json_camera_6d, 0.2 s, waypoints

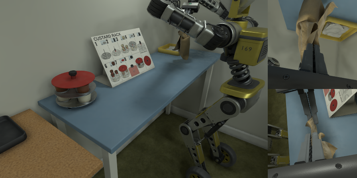R 355 -488 1233, -43 89 -16, -79 -28 55, 2. L 311 -437 1209, 44 37 82, -79 -28 55, 2. Base. Camera 463, 0 -89 -46
{"right": {"position": [0.355, -0.488, 1.233], "rotation": [-0.441, -0.366, -0.819, -0.785, -0.284, 0.550], "gripper": 0.002}, "left": {"position": [0.311, -0.437, 1.209], "rotation": [-0.432, 0.887, -0.166, -0.787, -0.281, 0.550], "gripper": 0.002}, "base": [0.000, 0.000, 0.000]}

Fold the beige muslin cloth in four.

{"right": {"position": [0.355, -0.488, 1.233], "rotation": [-0.441, -0.365, -0.820, -0.786, -0.284, 0.549], "gripper": 0.006}, "left": {"position": [0.311, -0.437, 1.209], "rotation": [-0.433, 0.886, -0.166, -0.788, -0.282, 0.548], "gripper": 0.005}, "base": [0.000, 0.000, 0.000]}
